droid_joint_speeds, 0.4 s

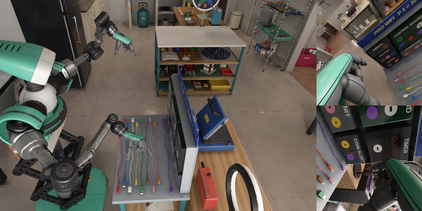R joints 81 45 -84 117 20 -101 47, 529 -211 981, 17 -65 -74, 99 10 14, 72, tips 15 -12 123, 15 106 124, 6 44 74, -10 40 67, -21 39 60. L joints 109 49 -48 101 77 -115 42, 456 233 1300, 0 1 -100, -100 0 0, 72, tips 15 12 123, 15 -106 124, 6 -44 74, -10 -40 67, -21 -39 60. Torso joints 262. Base. Camera 569 -889 1840, 5 78 -62, 100 -5 2

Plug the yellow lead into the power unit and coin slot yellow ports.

[0.09, -0.13, -0.06, -0.05, 0.15, -0.42, -0.16, 0.26, 0.000, 0.000, 0.000, 0.000, 0.000, 0.000, 0.000, 0.000, 0.000, 0.000, 0.000, 0.000, 0.000, 0.000, 0.000, -0.01, 0.00, 0.00, 0.00, 0.00, 0.00, 0.00, 0.26, 0.000, 0.000, 0.000, 0.000, 0.000, 0.000, 0.000, 0.000, 0.000, 0.000, 0.000, 0.000, 0.000, 0.000, 0.000, 0.002, 0.000, 0.000, 0.000]
